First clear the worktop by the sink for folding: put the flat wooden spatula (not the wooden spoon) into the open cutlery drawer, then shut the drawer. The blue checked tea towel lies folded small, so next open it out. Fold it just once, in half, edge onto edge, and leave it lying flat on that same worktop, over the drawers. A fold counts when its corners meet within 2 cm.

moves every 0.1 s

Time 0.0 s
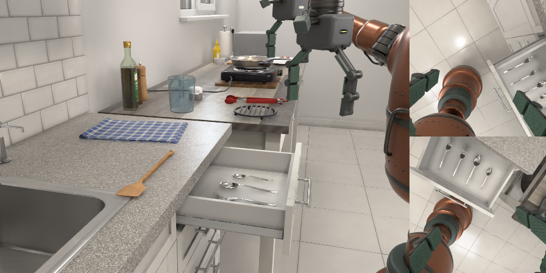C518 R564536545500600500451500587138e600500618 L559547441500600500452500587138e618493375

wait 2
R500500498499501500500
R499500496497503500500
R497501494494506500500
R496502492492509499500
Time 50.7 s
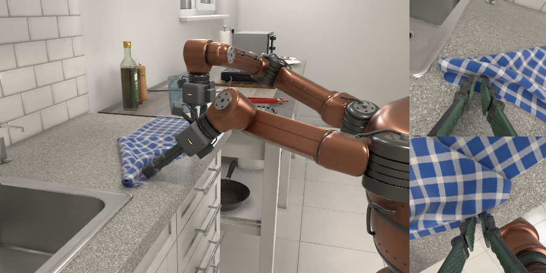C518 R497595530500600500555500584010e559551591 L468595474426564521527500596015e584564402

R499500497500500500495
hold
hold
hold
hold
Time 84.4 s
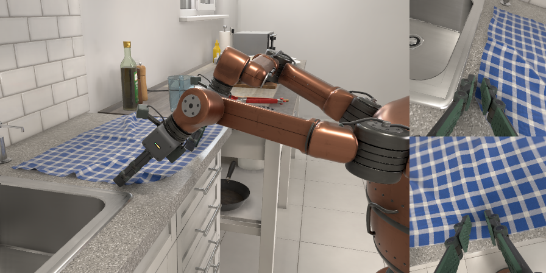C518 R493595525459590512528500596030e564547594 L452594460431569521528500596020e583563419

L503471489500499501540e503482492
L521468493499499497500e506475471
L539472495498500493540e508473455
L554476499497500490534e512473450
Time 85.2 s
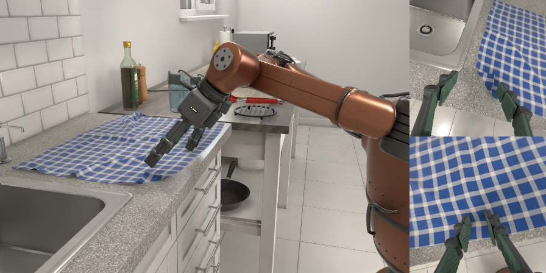C518 R493595525459591512528500596030e564547594 L478576457440579516527501596080e589546397

L525493501
hold
hold
L501499500500500499500
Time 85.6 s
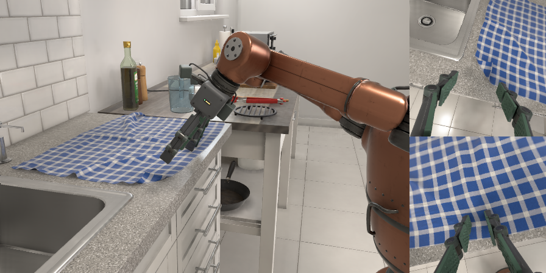C518 R493595525459590512528500596030e564547594 L484575457444582516528500596080e591543394

L499500502500500500460
L487506513501500503460
L472513527502500506460
L460519538503500508460
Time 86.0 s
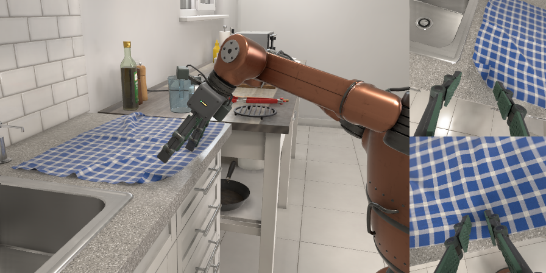C518 R493595525459590512528500596030e564547594 L481576461442580517528500596063e589545399

L455521543503499510460
L455521544503499511460
L456521542502500511460
L464520534502500509463
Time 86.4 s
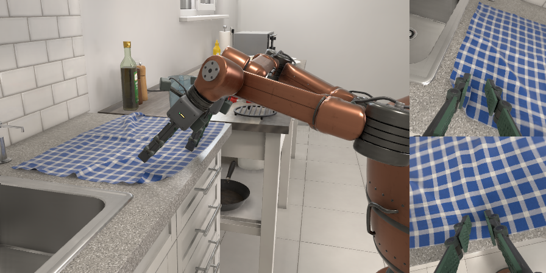C518 R493595525459590512528500596030e564547594 L467583474435574519528499596032e584554418

L475520524501500507500
L487519512e499513516
L495519504e498510499
L500517497e497506487
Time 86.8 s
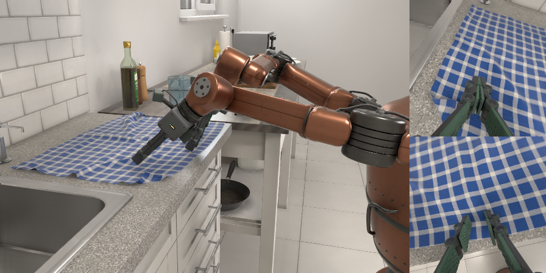C518 R493595525459590512528500596030e564547594 L459591482430569520528500596000e584559428

L504514492500500499500
L508508486500500498500
L512503481499500496500
L514501477499500496500
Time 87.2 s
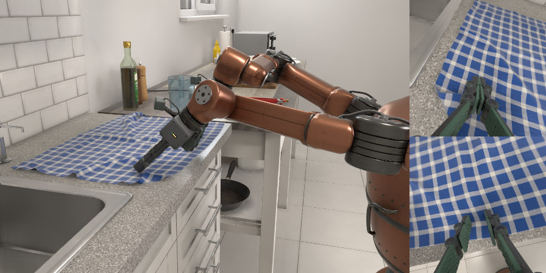C518 R493595525459590512528500596030e564547594 L461595478432570520527500596000e583560421

L515499476499500495500
L515499476499500495500
L515499477499500495500
L515500476499500495500
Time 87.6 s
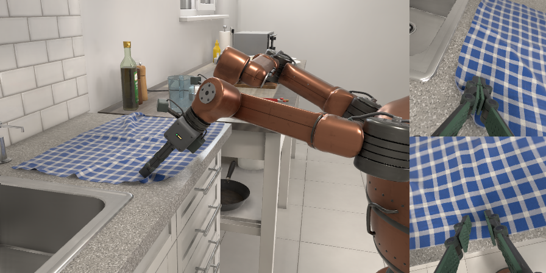C518 R493595525459590512528500596030e564547594 L466594470435574519527500596000e584559410

L515499476499500495500
L515499476499500495500e505492477
L514499478499500495500
L510499483
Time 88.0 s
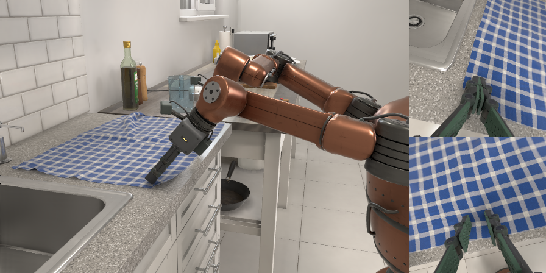C518 R493595525459590512528500596030e564547594 L471594462440578518527499596000e585557402

L506500491499500498500
hold
hold
L500499500
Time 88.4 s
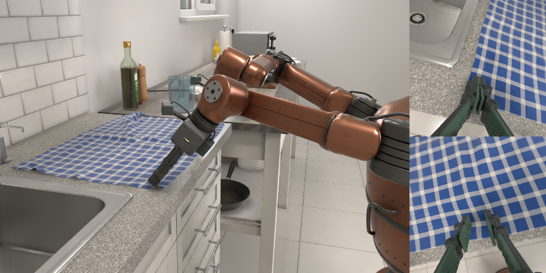C518 R493595525459590512528500596030e564547594 L472595460441579517527500596000e586556400

R499498500
R490485501
R478471500500499501500
R462471495500498503500
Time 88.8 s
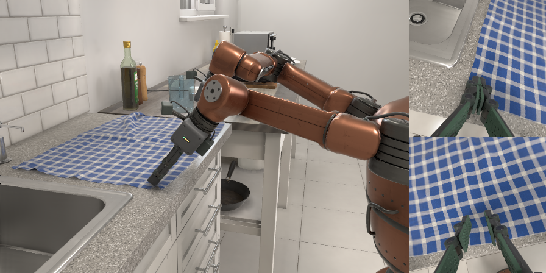C518 R488589525459590511527500596030e563547593 L472594460441579517527500596000e586556400

R450482489501497506500e481490479
R441494485502496508500e479490476
R437498483502495510500
R436499482501494510500
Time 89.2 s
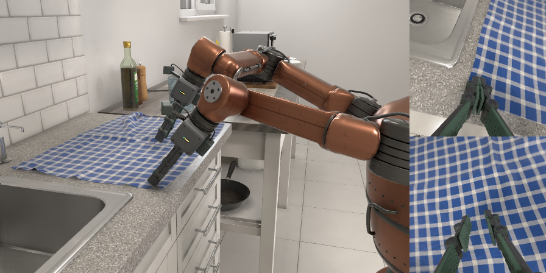C518 R471586521452587511523500597030e555543585 L472595460441579517527500596000e586556400

R436500482501494510500
R436500482501495510500
R436500482501495511500
R436500482501495511500e478501469
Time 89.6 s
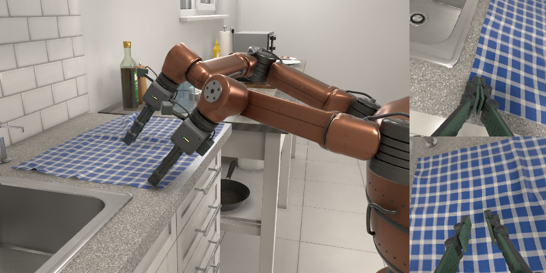C518 R446586514442581509516501599030e547543574 L472594460441579517527500596000e586556400

R436500482501494511500e478502467
R436500482502494510500e478505465
R436500482502494510500e478508463
R437500482501494510500e477510460
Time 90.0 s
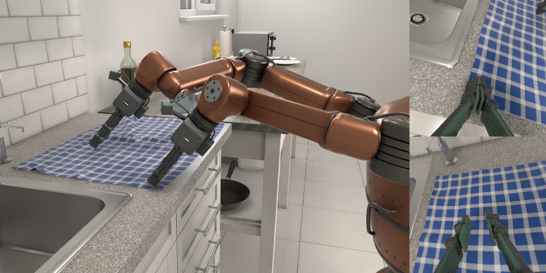C518 R423587508433574506510501600030e539544562 L472594460441579517527500596000e586556400

R437500482501495511500e478512457
R437501483501495511500e478516454
R438504485501495510500e479521450
R448507491501496508500e483521455
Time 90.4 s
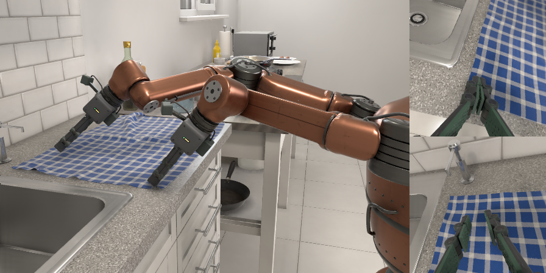C518 R401588503426567502504500600030e531549545 L472595460441579517527500596000e586556400

R458511497
R468514503
R473517505 L500501499
R481517505
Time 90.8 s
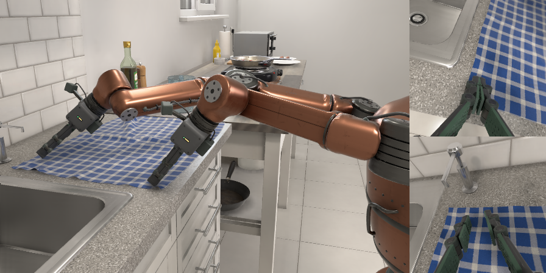C518 R390593504424565501502500600030e526557530 L472595460441579517527500596000e586556400

R490514502 L500502498
R495507494500500502500 L500501493
R496502486500500503500 L499501485
R495502479500500503500 L497501478
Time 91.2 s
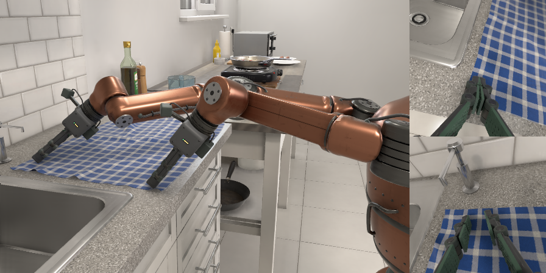C518 R388595502423563501502500600030e525561525 L471595457441579517527500596000e586556399

R494501476500500503500 L497501474
R494501476500500503500 L498500475
R494501477500500503516 L498500476500500499531
R497497483 L499494482
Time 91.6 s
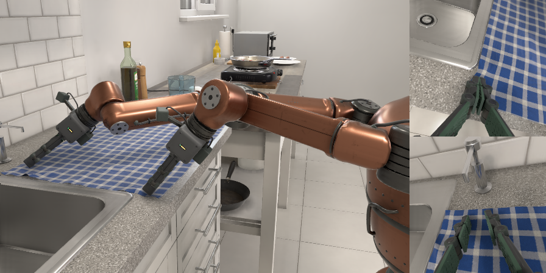C518 R386595494421561501502500600033e525564515 L470595448441579517527500596000e587557394

R502492490500500501525 L501487491500500500535
R509488499 L505480498
R517484506 L510475502
R523484507500500500500e503480555 L514474502e505483492
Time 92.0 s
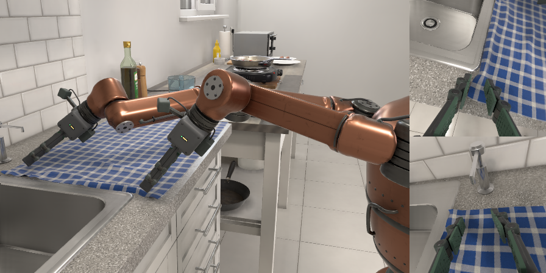C518 R389592493420560502502500600056e525561520 L472588447441579517527500596034e588555393

R525485507 L515475503500500500509e507483493
R528484513500501499500 L518481517500500501500e505486496
R531482524499502498500 L522487537501500502505e502489502
R530482538499505496500 L526493555501501502500e500492509
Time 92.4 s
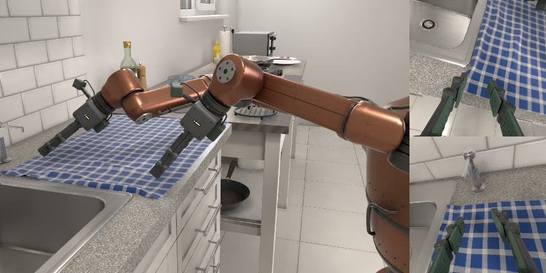C518 R398586498421561504504500600056e528554538 L479583454440578517527500596043e590550391

R525485549499507494500 L527495561501501503505e498492514
R520488555499509493500 L526497562501501503500e496492520
R518490558499510493500 L526498561501500503505e496494522
R517490559499510493500 L526497562501500503500e497491526
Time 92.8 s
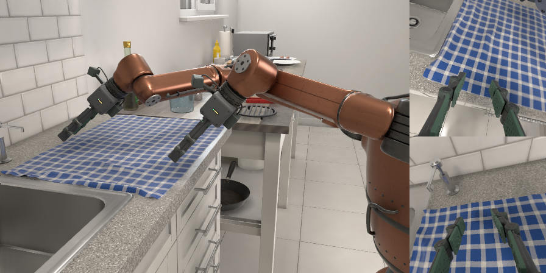C518 R406582517426567511515500599056e532550551 L488581476437576518528500596052e589547397

R518489559499510493500 L528497563501500503505
R518488558499510493500 L527497562501500503500
R517490556499510493500 L527497561501501503500
R513492542 L527497561501501503500
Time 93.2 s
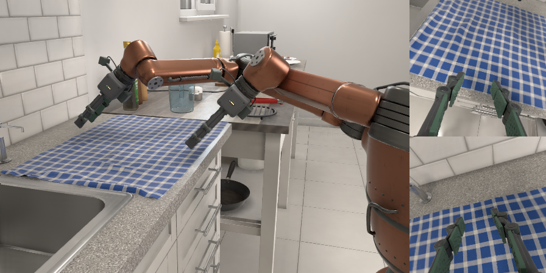C518 R411579535432572517525501597056e536547560 L496581495435573519528500596056e588544408

R507495523500504497500 L526497560501501503500
L520498545e501495529
L511498524501500502500
hold
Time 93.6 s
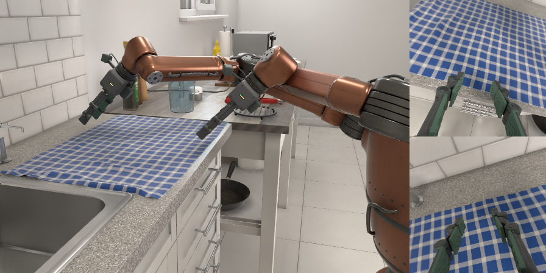C518 R413578541435574519528500596056e537547561 L503580512432571520528500596056e588543418

hold
L501499500
R500500501 L501500501
R490506508 L495505510
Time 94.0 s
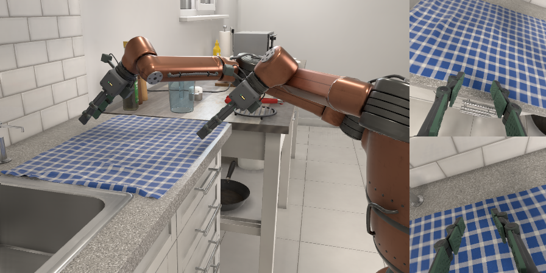C518 R412578541435573519528500596056e537547561 L503580512432571520528500596056e588543418

R477514518 L488512521500501500500
R469521525500500501500 L485519527
R469525526e487514478 L486522525
R478525518 L492522516500501501500
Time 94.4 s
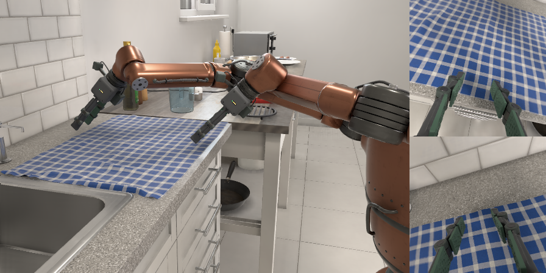C518 R403586549435574519528500596056e533551555 L498587520433571520529500596056e587547428

R489523509 L497521507
R497518503 L500516501
L501509500
hold
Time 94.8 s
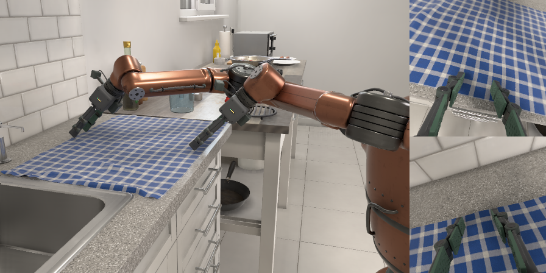C518 R401592551434573519528500596056e532554554 L498592521432571521530500596056e586551429

R501499499
R501499499500499500500
hold
hold
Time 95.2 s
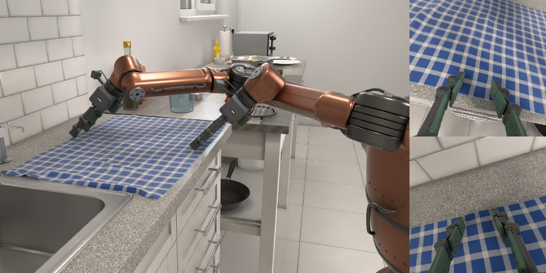C518 R401592551434573519527500596056e532554554 L498592521432571521530500596056e586551429

hold
R501498499
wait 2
R501502499500501500500 L500503500
R500506499 L500506500e500501500
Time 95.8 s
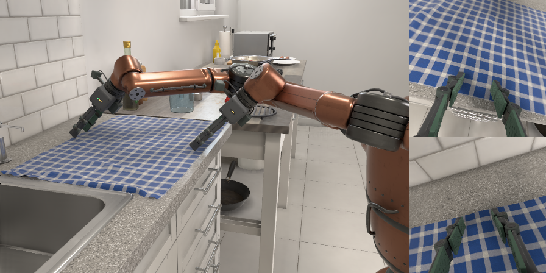C518 R401592550434573519528500596056e532554554 L498592521432571521530500596056e586551429

R500508499 L500508500e499501502
R500506500 L500506500
R501504500 L501504500
R501503500 L502503499
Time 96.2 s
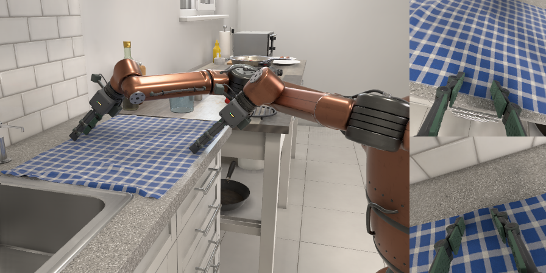C518 R401595550435573519528500596056e532555554 L498595522432571521530500595056e586552429

L501502499
hold
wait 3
R501500499500500500491 L500502499500500499490
R500501498500500500490 L500502498500500499490
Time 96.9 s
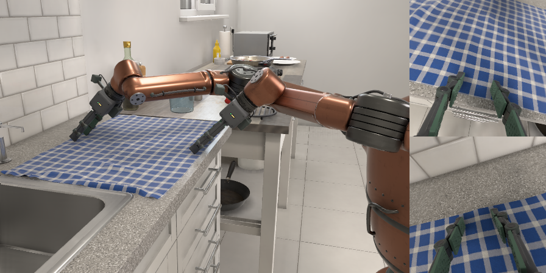C518 R401595550434573519528500596056e532556554 L498595521432570521530500595056e586552429

R500501498500500500490 L500502497500500499490
R500501497500500500490 L500502498500500500490
R500501497500500500490 L500502498500500500490
R500501497500500500490 L500502498500500500490
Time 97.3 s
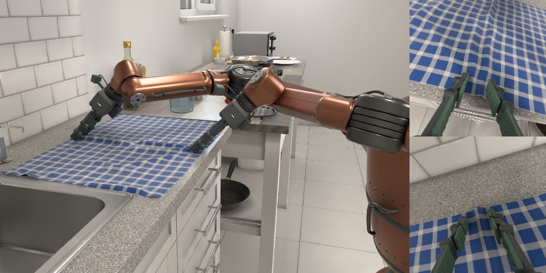C518 R401595550434573520528500596040e532556554 L498594521432570521530500595036e585552428

R499501498499500500490 L500502498500499499490
R499501498499500500490 L500502498500499499490
R499501498499500500490 L500502498500500499490
R499501498500500500490 L499502498500500500490
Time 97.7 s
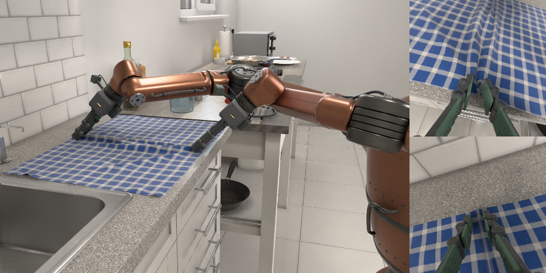C518 R400595549434573519528500596024e532556554 L498595520432571521529500596021e585552428

R499501497500500500490 L499502498500500500490
R498502497500500500491 L499502498500500499492
R499501498500500500494 L499502498500500499495
R499501498500500500495
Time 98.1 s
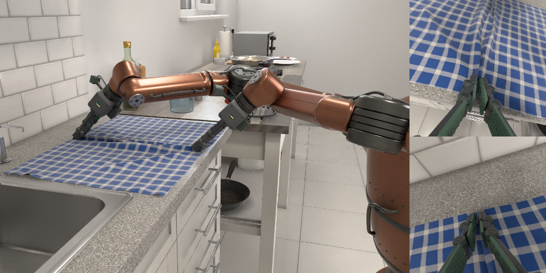C518 R400595548434573520528500596007e531556553 L497595520432571521529500596005e585552427

L500502498
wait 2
L500502499
hold
R499498499 L500499498
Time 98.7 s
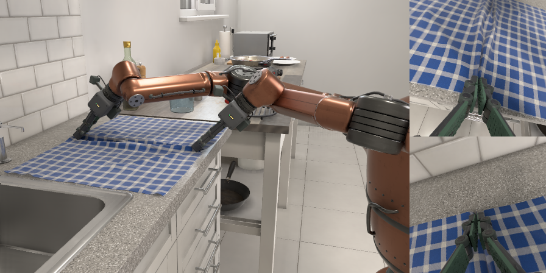C518 R400595548434573520528500596002e531556552 L497595519432571521530500596003e585552427

R500482496500499502500 L500483495
R500462492499498505500 L500464491502499499500
R501445489499498508500e508480507 L500446488503499499500e507475493
R502439486499498509500 L502441487503499499500e508472495
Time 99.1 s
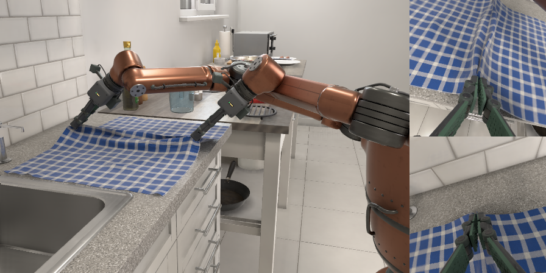C518 R400583545430569518526502596002e532553553 L497583516433571522529498596003e586548425

R501441484499498510500 L500441485503499499500e510472495
R499443481499498510500 L499442483504499499500e509474493
R497442477499498512500 L497440478505499498500e509476492
R497440471499498513500 L497439475505500498500e510476491
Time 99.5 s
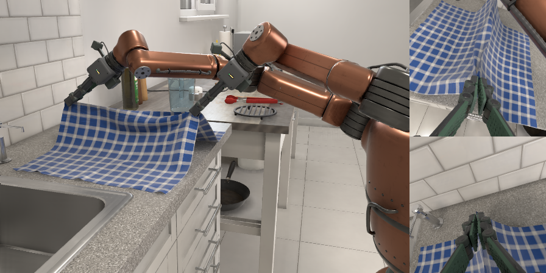C518 R399563539421560515524507597002e534546553 L496562510434571524527492596003e589539423

R496440467499498513500 L497438473505500499500
R495439467498498513500 L496439473505500499500
R496440469498498514500 L496439473505500499500
R496441468498498514500 L495440471505500499500
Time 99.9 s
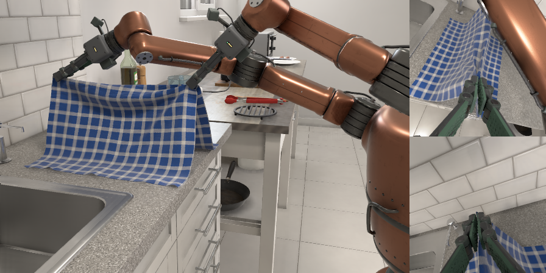C518 R397542527413547512520512597002e534542548 L494541501435571529528486595003e593531421

R494445467499498513500 L495443470504500499500
R493448464499499511500 L494448468504499499500
R492455462499499509500 L492455464
R491461460499500508500 L491461462503499500500
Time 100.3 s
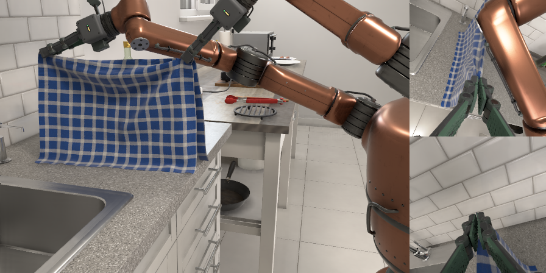C518 R394525515407536510517516597002e533539537 L491524489436570532527482595003e597525425

R491468464499500507500 L491467465
R493475472500500506500 L493474472502500500500
R498487491500500504500 L497487490
R502499511499500502500 L502499509501500500500
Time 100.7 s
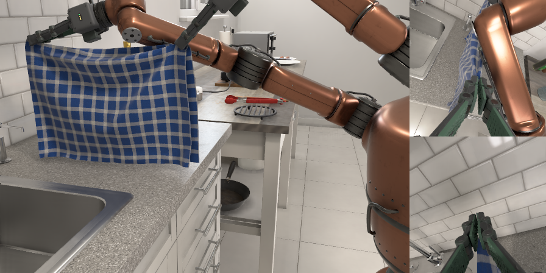C518 R392518507405531510516517597002e532538520 L489516481437570534527479594003e600521431

R506511529499501500500e503500556 L506512527
R508518539499501499500e505502566 L509518538501499500500e495506489
R511521544499501498500 L512521543
R513520548498501497500 L514520547502500500500
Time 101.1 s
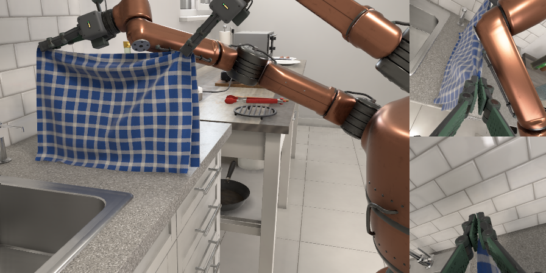C518 R395524520406532511517518597002e534538539 L492522494436569534526478594003e599523429

R514520551498501497500 L514520550503501499500
R513521552498501497500 L513521551
R513523554497501496500 L513522553503500499500
R514523556497502495500 L515524556504500499500
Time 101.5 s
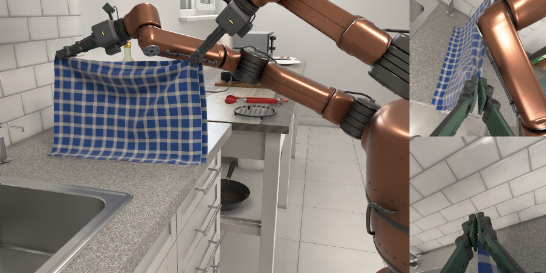C518 R399530536407535511519520596002e538541557 L496529510437569536527476593003e597526434

R515526558496502494500 L516527557505500499500
R515529557496503493500e518505536 L516530556505500499500e498511519
R514533555496503493500 L514535554505500499500e497513518
R513536553496502493500 L514537552506500499500e496514517
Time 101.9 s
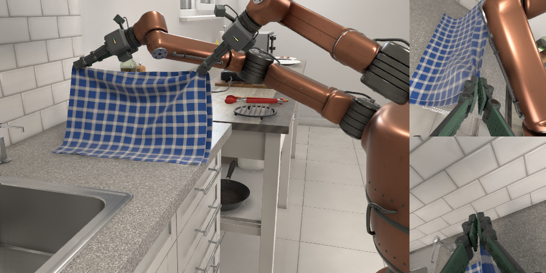C518 R404542558411544513524523594002e544544570 L501541532438568540526470592003e597530441

R512539551496501493500 L514540550506501499500
R512542549495500493500 L513543548506501498500
R511544547495499493500 L512546545506500498500
R512545545495499493500 L512547544507500498500
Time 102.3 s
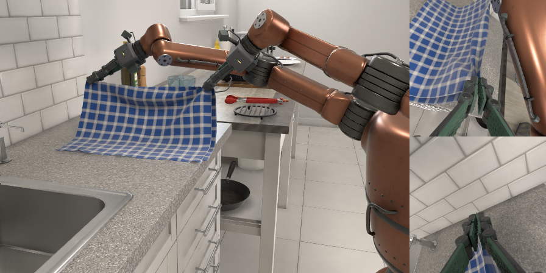C518 R408555573414550510526526593002e550547580 L505554547439566544525464590003e595537447

R511545545495498493500 L512548543507500499500
R511546543495498493500 L511549542507500499500e496526516
R510548543494498493500 L511550541507500498500e498526517
R511550541495498493500 L512551539507501498500
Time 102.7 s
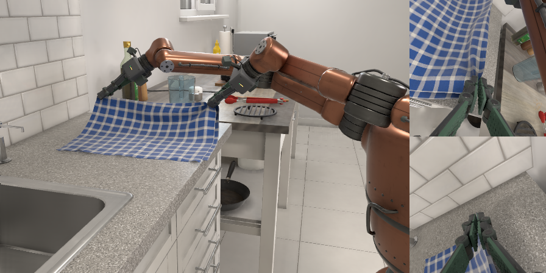C518 R412574590419559504526530592002e554550586 L509574563441564550524455586003e594546453

R510551539495498493500 L511553537507501498500
R509549537495498493500 L510552535506500499500
R508541534496498494500 L509544532505500499500
R508530529497498496500 L508531528504500499500e508517520
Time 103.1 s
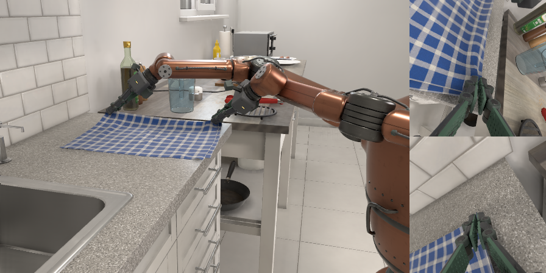C518 R415591603424564498526534591002e554553588 L513591576442561554523449583003e594557460

R506516517498499498500 L506517517e506506515
R503506507
hold
hold
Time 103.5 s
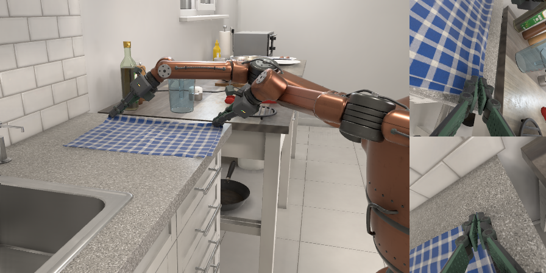C518 R416593606424565497526535590002e553554587 L513594579442560555523448582003e595559464

hold
hold
hold
R498483490502500502500 L498486489498500501500
R495466480504500505500 L495470477496500502500
